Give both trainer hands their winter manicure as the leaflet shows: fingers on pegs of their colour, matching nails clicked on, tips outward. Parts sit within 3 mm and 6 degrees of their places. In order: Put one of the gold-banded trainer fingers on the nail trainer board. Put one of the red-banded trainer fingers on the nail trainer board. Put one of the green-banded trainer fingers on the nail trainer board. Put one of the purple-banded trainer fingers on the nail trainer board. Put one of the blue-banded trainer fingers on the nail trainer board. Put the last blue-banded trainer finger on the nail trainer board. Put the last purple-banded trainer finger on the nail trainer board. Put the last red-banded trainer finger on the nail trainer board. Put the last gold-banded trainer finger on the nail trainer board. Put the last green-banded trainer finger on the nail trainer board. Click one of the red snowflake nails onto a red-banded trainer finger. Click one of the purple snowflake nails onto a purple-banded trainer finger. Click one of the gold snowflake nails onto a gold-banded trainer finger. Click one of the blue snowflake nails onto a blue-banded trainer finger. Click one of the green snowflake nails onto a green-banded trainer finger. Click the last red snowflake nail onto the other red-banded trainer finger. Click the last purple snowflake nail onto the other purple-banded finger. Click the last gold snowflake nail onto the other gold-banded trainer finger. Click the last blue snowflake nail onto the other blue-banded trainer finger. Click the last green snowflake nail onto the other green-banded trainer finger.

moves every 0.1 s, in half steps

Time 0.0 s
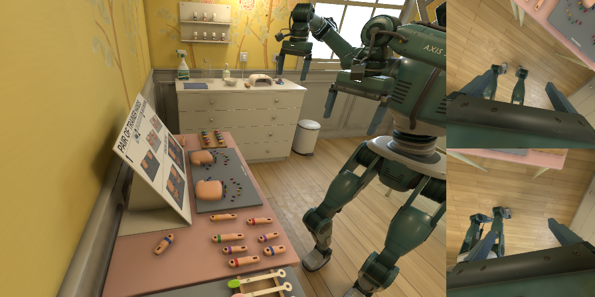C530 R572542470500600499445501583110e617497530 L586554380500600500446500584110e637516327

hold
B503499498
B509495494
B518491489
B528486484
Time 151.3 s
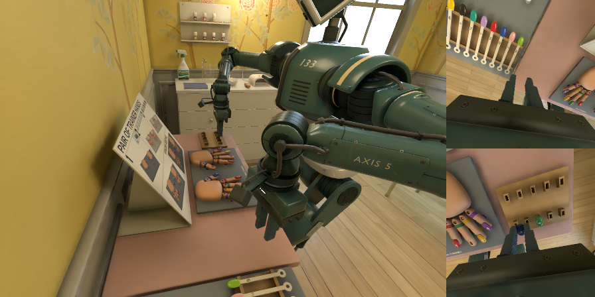C530 R502608467500600500482500598016e512533539 L525589320500600500458500591021e596533292

R486490401500528500500
R485500386500532500500e414506392
R486500383498532501500e427504388
R486500383498532501500
R487502385498532501500
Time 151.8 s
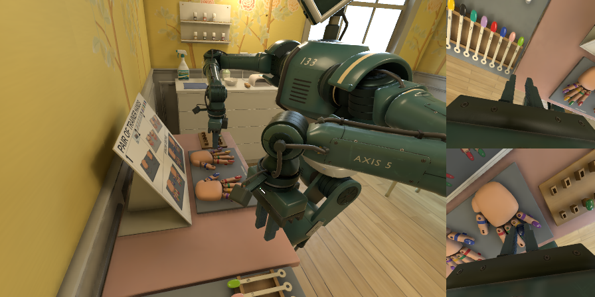C530 R498607435500600501513499599016e492535511 L525590320500600500458500591021e595532292

R486500388498532501500
R488500396498530501500
R489502422498524501500e487504423
R493506451498516501500
R496506477
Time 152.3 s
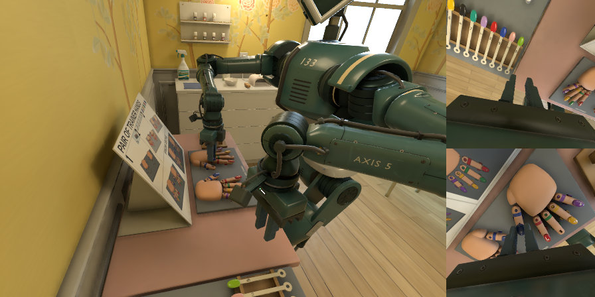C530 R496608414500600500534500594016e486537488 L525590320500600500458500591021e595532292

hold
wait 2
R500500500
R500502500
R507510497
R514520496502500499500
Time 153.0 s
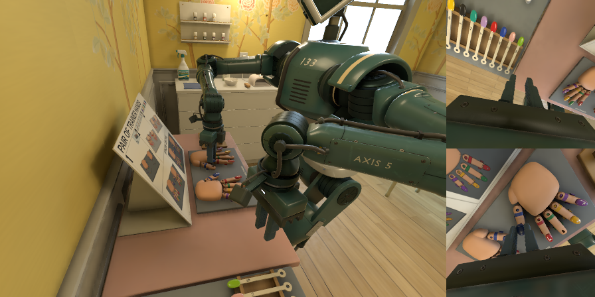C530 R497609413500600500534500594016e486538487 L525590320500600500458500591021e596532292

R510524498
R502522499
R500518500
R500516500
R500516500
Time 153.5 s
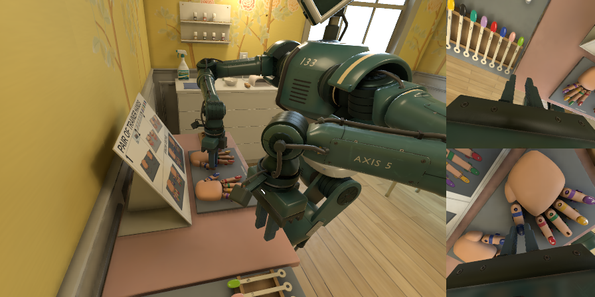C530 R498614413501600500534499594016e486542486 L525590320500600500458500591021e596532292

R500518500
R500512500
hold
R500500500
R500490500
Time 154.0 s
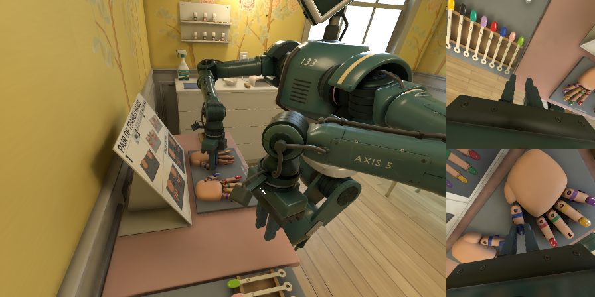C530 R498615413500600500534500594016e486542486 L525590320500600500458500591021e596532292

R500488500
hold
R500498500
hold
R500500500
R500506500
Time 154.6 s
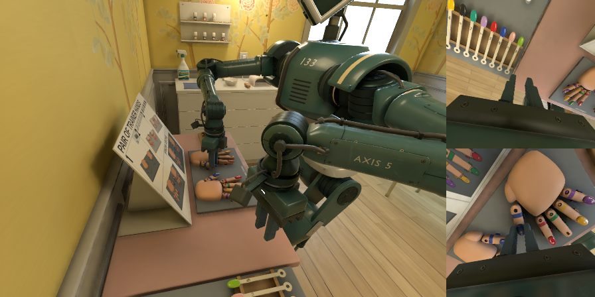C530 R498614413500600500534500594016e486542486 L525589320500600500458500591021e596532292

R500512500
R500510500
R500504500500500500510
R500502500500500500508
hold
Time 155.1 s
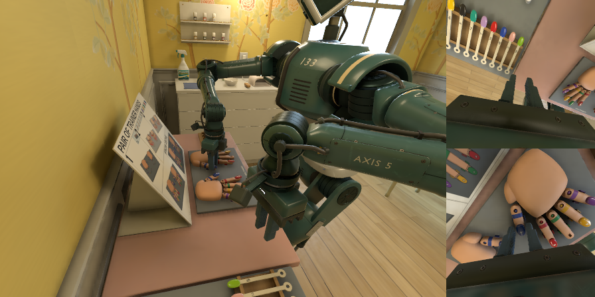C530 R498615413500600500534500594024e486543486 L525590320500600500458500591021e596532292

hold
R502496499
R500478500
R501460508500498500500
R503460545500488500500e501468546
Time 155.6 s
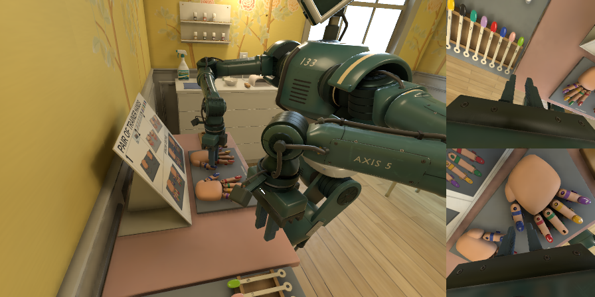C530 R498611414500600500533500594024e486540487 L525590320500600500458500591021e596532292

R503472584500478500497e509466582
R503486608500474500500
R505496618502472499500
R506500620502470499500
R508500619502470499500
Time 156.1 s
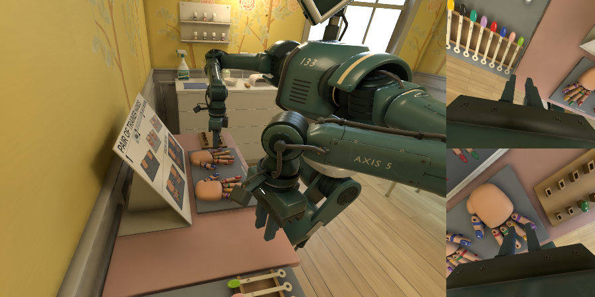C530 R499607444500600500507500600021e493535515 L525590320500600500458500591021e596532292

R508500619500470500500
R507500622501470497500
R506500620501470497500e597484603
R508504609502472499500
R505516574502480499500
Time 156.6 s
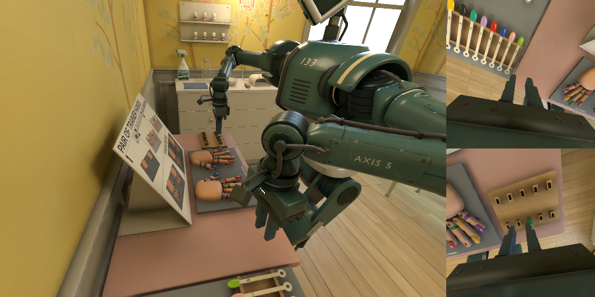C530 R501607472500600500483500598021e517532544 L525589320500600500458500591021e596532292

R502528543502490499500
R499522518
hold
hold
hold
R498508501
